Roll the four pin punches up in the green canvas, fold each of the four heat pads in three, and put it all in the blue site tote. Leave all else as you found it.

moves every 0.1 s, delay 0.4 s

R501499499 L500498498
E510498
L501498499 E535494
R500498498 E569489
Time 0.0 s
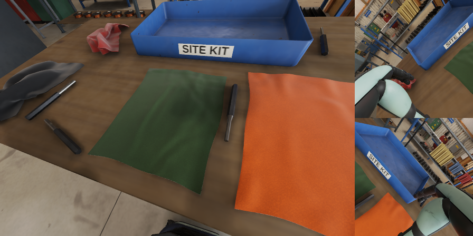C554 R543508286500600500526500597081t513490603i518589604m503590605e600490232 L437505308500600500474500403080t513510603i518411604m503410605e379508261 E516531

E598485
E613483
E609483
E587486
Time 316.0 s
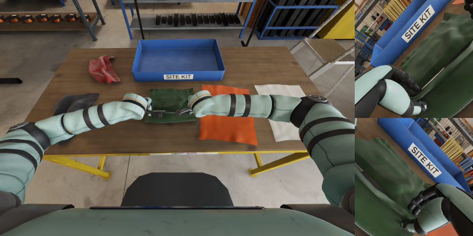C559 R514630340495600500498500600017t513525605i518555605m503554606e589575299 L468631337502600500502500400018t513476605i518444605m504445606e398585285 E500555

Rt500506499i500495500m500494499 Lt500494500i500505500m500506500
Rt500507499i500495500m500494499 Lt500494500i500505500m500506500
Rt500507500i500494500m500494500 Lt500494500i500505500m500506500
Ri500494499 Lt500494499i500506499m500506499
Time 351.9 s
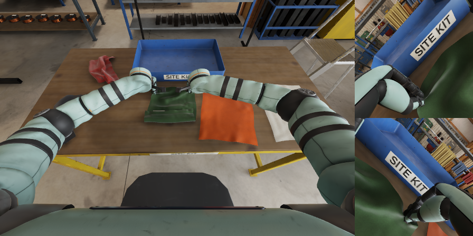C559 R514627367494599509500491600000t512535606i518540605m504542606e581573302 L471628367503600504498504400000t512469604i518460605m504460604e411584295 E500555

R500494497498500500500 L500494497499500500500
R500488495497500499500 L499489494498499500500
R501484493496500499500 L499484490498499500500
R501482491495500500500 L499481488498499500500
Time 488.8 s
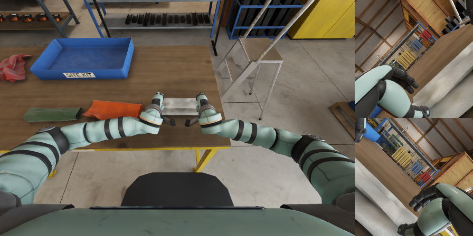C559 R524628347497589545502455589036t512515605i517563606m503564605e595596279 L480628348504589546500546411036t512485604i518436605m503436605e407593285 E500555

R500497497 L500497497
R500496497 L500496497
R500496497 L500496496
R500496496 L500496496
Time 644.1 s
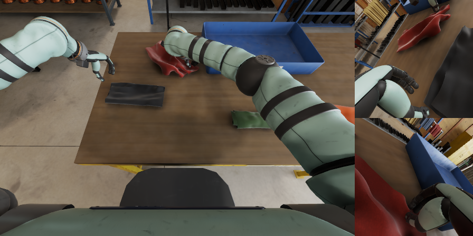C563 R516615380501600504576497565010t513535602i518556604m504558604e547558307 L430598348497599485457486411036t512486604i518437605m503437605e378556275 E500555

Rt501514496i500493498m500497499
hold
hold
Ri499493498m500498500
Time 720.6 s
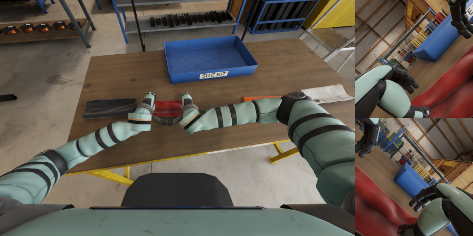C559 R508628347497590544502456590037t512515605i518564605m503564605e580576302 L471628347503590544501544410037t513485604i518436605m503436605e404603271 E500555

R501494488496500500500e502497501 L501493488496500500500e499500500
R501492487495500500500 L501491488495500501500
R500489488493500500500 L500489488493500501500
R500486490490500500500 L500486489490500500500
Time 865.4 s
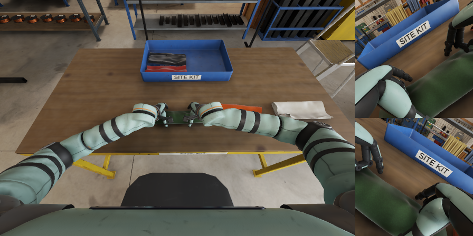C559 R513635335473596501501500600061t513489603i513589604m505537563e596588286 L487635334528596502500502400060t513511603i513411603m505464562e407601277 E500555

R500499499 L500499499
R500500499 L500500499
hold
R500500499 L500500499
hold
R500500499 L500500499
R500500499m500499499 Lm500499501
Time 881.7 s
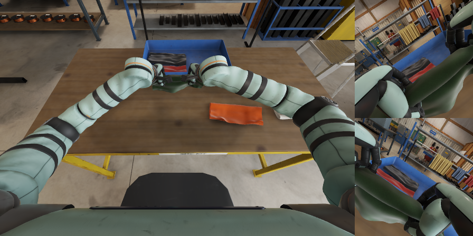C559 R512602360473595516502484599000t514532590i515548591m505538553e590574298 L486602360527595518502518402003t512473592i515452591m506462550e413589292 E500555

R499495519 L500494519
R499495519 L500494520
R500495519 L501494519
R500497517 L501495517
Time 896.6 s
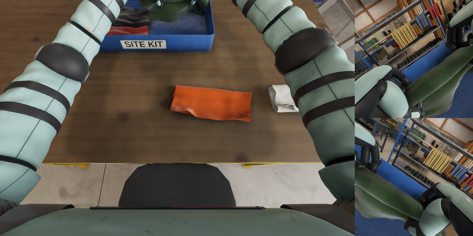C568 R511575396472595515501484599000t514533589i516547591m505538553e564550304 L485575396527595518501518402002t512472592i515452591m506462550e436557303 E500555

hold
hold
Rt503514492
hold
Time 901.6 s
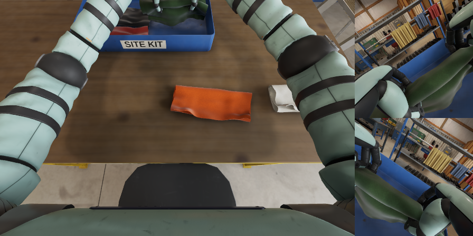C568 R511578392472595516501484599000t514533590i516546591m505538553e567553303 L485578392527595518501518402002t512472592i515452591m506462550e432562302 E500555

R500500492 L500500493i503513492
R500500492 L500500492
R499501492 L500499492
R499500492 L500499492
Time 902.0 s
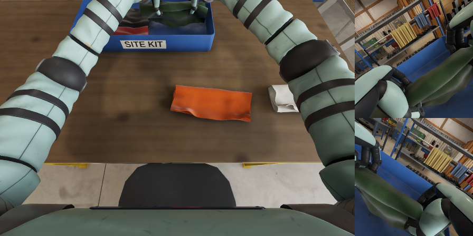C568 R511579390472595516501484599000t514533590i516546590m505538553e569555302 L485579389527595518501518402002t512472592i515452591m506462550e431564301 E500555

R500500492 L500499492499499500500i503513491
R500500492499500500500 L500499492
R500500492 L501499492499500499500
R500500492 L500499492
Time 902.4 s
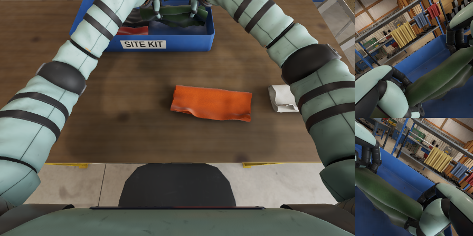C568 R511581387472595516501484599000t514533590i516546590m505538553e571557302 L485580387527595518501518402002t512472592i515452592m506461550e429566300 E500555

R499500492499500500500 L500499492499500500500
R499500492 L500499492
R500500492 L500499492
R500500492 L500499492499500500500
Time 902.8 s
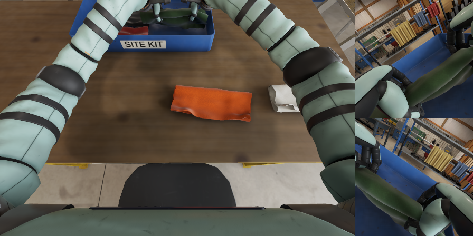C568 R511582384472595515501485599000t514533590i516546590m505538553e573558301 L485581384527595517502517401002t512472592i515453592m506461550e428568299 E500555

R499500492499500500500e501498501 L500499493
R500499494 L500498494
R500498495 L500498495
R499498496 L500498496
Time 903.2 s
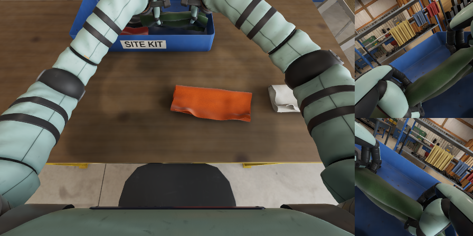C568 R511583382472595514501486599000t514533590i516546590m505538553e575559300 L485583381527595516502516401002t512472592i515453592m506461550e427570298 E500555

R499498497
hold
hold
R500498498
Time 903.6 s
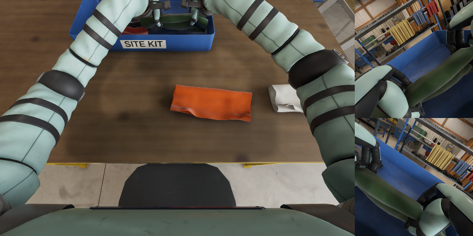C568 R511583380472595513501487599000t514533590i516546590m505538553e576559300 L485583379526595516502516401002t512472592i515453592m506461550e426571298 E500555

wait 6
Le500496502
Le494489503
Le488479505
Le486473506
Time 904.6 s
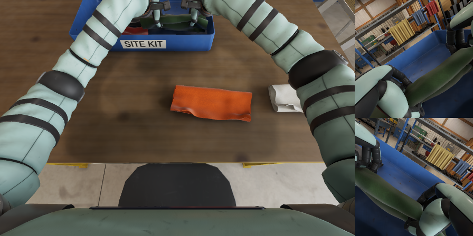C568 R511584380472595513501487599000t515533590i516546590m505538553e577559300 L485583379526595515502516401002t512472592i515453592m506461550e426571297 E500555

L500496498499500499500e488471506
Le491470505
Le494473504
hold
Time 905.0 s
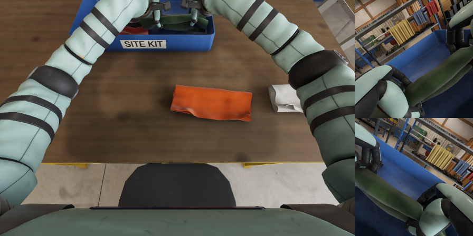C568 R511584380472595513501487599000t515533590i516546590m505538553e577559300 L485583379526595516502516401002t512472592i515453592m506461550e422566298 E500555

hold
Rt502513492i502489494
Rt502514491i502488493 L500496498
hold
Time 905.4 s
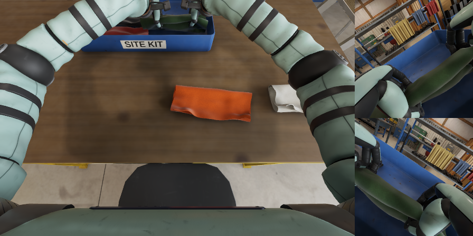C568 R511584380472595513501487599000t515533590i516546590m505538553e577559300 L485584379527595515502515401002t512472592i515453592m506461550e417554300 E500555

Rt502515491
Ri502488492
R499498498 L500498498
R499500497499500500500 L500499497
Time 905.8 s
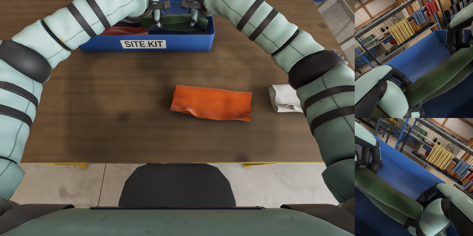C568 R511584380472595513501487599000t515533590i517546590m505538553e577559300 L485583379527595515502515401002t512472592i515453592m506461550e417553300 E500555

R500501497 L500500497
R500501497 L500500497
R500502497499500500500 L500500497499500500500
R500502497 L500500497
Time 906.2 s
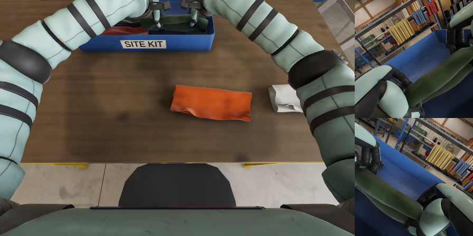C568 R511584380472595513501487599000t514533590i516546590m505538553e577559300 L485584379527595515502515401002t512472592i515453592m506461550e417553301 E500555

R500501497 L500500497499500499500
R500501497499500499500t502511493i502491495 L500501497
R500502497t502512493i502490495 L500500497
R500502497t501509495i501493496 L500500497
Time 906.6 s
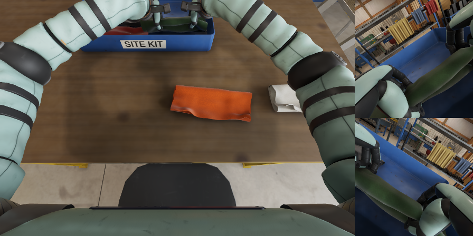C568 R511586379472595511501489599000t514533590i516546590m505538553e577560300 L485585379526595514502514401002t513472592i515453592m506461550e417554300 E500555

R500501496t501507496i501495497 L500500497499500500500
R500501497499500500500 L500500497
R500501497i501494497 L500499497
R500501497 L500499497t504480488
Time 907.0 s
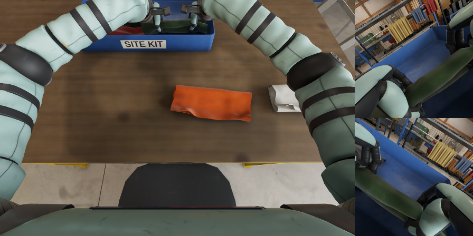C568 R511587378473596510500490599000t515533591i516546591m505538553e577560299 L485587378527595513502513401002t513472592i515453592m506461550e417555300 E500555

hold
R500499498 L500498498
hold
hold
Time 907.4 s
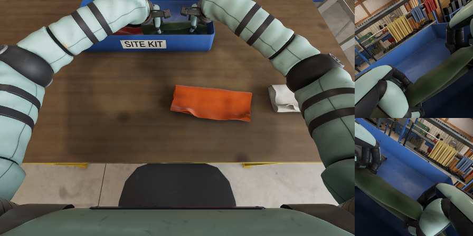C568 R511589378473596509500491600000t515533591i516546591m505538553e577561299 L485589377527596512502512401002t513472592i515453592m506461550e416556300 E500555

hold
hold
hold
hold
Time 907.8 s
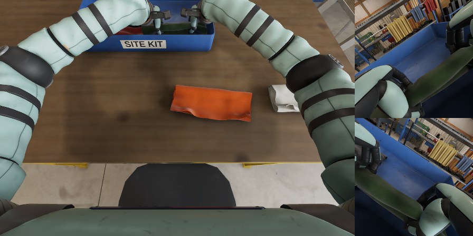C568 R511589378473596509500491600000t515533591i516546591m505538553e577561299 L485589377527596512502512401002t513472592i515453592m506461550e416556300 E500555

hold
hold
L500496498
R500497498 L500495498499499499500
hold
R500497498
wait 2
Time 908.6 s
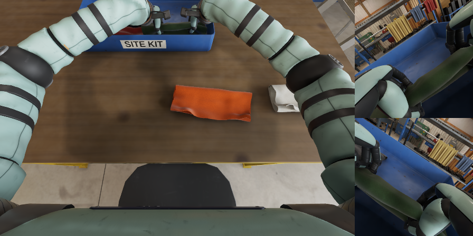C568 R511589378473596509500491600000t515533591i516546591m506538553e577561299 L485589377527596512502512401002t513472592i515453592m506461550e416556300 E500555

hold
hold
hold
hold
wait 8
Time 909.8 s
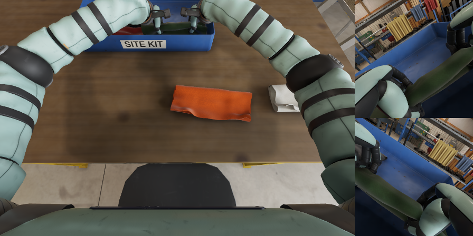C568 R511589378473596509500491600000t515533591i516546591m506538553e577561299 L485589377527596512502511401002t512472592i515453592m506461550e417556300 E500555

hold
hold
hold
hold
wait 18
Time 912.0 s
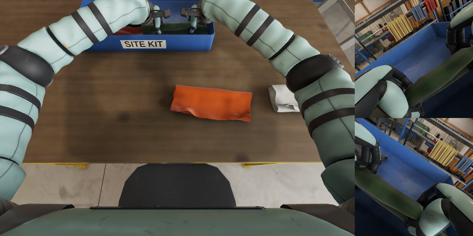C568 R511589378473596509500491600000t515533591i516546591m506538553e577561299 L485589377527596512502511401002t512472592i515453592m506461550e417556300 E500555

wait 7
R500498499500501501500 L500497499
R500498500 L500497500501501500500
R500498501501500500500 L500497501
R500498501 L500496501
R500498501 L501496501
R500498501 L500497501501500499500
R500498501501500500500t501508495 L500497501
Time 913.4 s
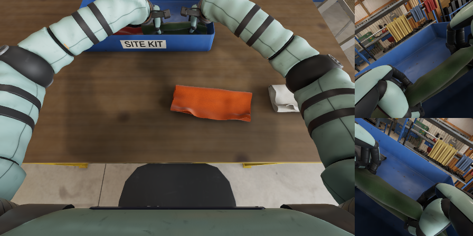C568 R511589378472596509501491600000t515533591i516546591m506538553e577561299 L485589378527596512501512401002t513472592i515453592m506462550e417556300 E500555

R500499501502500500500t501510495i501492496 L500497501501500500500
R500499500t501508496i501494497 L500497501502500500500
R500499500501500500500 L500498500
R500499500502500500500 L500498499501500499500
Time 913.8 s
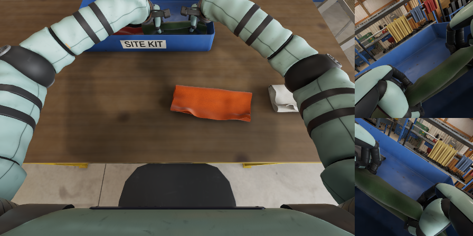C568 R511589380472596510501490599000t515533591i516546591m505538553e576561299 L485589379527595512501513401002t513472593i515452592m506462550e417556300 E500555

R500500499 L500498499e502499501
R500500498 L500498499501500500500e502499501
R500500498501500500500 L500498499t504481489i503512492e502501501
R500500499 L500498498501500500500t504483490i502510493m500501503e502501500
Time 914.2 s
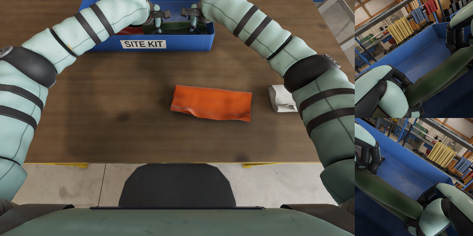C568 R511590381472595512501488599000t515533591i516546591m506538553e576562299 L485590380527595514501514401002t513472593i515452592m506462550e418556300 E500555

L500498498t503486492i501508495m500501504e502501500
Lt503490494i501505497m500501505e503500501
Lt503489494m499501506
Lt503488493i502507496
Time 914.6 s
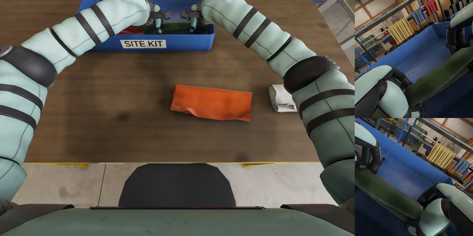C568 R511590381472595513501487599000t515533591i516546591m505538553e576562299 L485590381527595515501516401002t512472593i515452592m506462550e418556300 E500555

Lt503487493
Lt503486492i501508495
Lt503485492i501509495m500501504
Lt503485491i501509494
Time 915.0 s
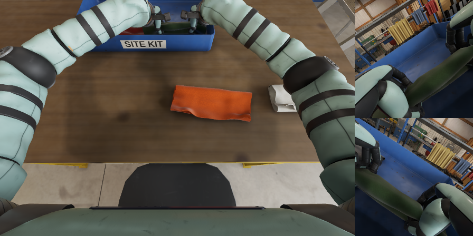C568 R511591381472595513501486599000t515533591i516546591m505538553e576563299 L485591381527595516501516401003t513473593i516452592m506462552e418556300 E500555

Lt504484491i502510494
Rt501508495 Lt504483490m500501503
Rt501509495i501493496 Li502511493
Lt503482489
Lt504482489i501512492m500501502
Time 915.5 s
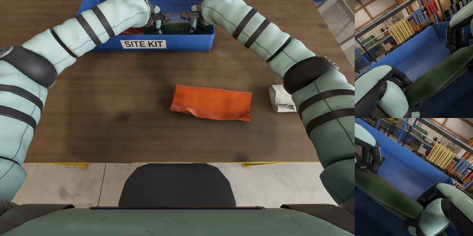C568 R511591381472595513501486599000t515533591i516546591m505538553e576563299 L485591381527595516501516401003t513472593i516452592m505462552e418557300 E500555

Lt504481488
Rt501508496i501494497 Lt504480488i503513492
Lt504480487i503513491
Lt504479487i503514491m500501502
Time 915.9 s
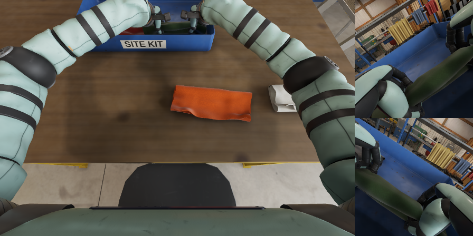C568 R511591381472595513501486599000t515533591i516546591m505538553e576563299 L485591381527595516501516401002t513472593i515452592m505462552e418556300 E500555

Lm500500501
hold
hold
hold
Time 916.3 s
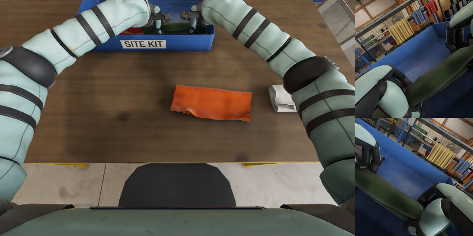C568 R511591381472595513501486599000t515533591i516546591m505538553e576563299 L485591381527595516501516401002t513472593i515452592m505462552e418556300 E500555

R500498499t501505498i501497499 L501498500t504482490i502511494m500501502
R500498501t499492506i499508505m500498503 L501497501t502498502i499497504m500502506
R500497502500501500500t497474510i497523510m500499507 L500496502t500519508i497478510m500504508
R500497502t498470509i497529509m500499509 L500496502499500499500t500526507i497470509m500502508
R500497502499500500500t499471504i498523505m500499507 L500496502t501528504i499472505m500500506
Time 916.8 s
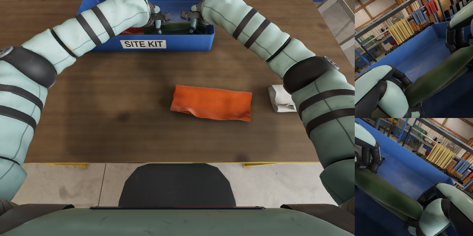C568 R511591381472595513501486599000t515533591i516546591m505538553e576563299 L485591381527595516501516401002t513472593i516452592m506461551e418556300 E500555

R500497501t500484501i499514502m500500504 L500497501499500500500t501521500i500486501m500499505
R500497501499500500500t500494500 L500497501t500508500
R500497502i500503500 L500497502499500500500t499500500m500500502
R500496502499500500500t499501500 L500497502498500500500t500496500
